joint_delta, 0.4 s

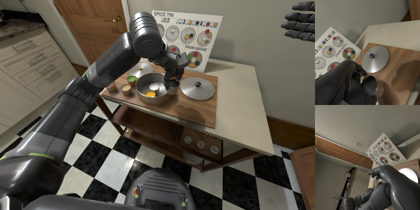R joints 54 59 6 103 -61 70 -97, 443 -278 380, -7 99 11, 96 10 -27, 96, tips 15 -12 123, 21 106 124, 4 106 125, -13 107 122, -28 104 102. L joints 84 20 -53 108 62 -94 33, 480 -9 138, 0 -1 -100, -76 65 -1, 31, tips 15 -15 125, 15 -77 125, 6 -45 63, -10 -42 56, -22 -42 51. Torso joints 203. Camera 139 8 430, 60 9 -79, 12 -99 -2

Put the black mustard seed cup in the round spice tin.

R499500501499501501499500 L488558518512492488511485t501488499i501512498m500500500r500499499l500500500
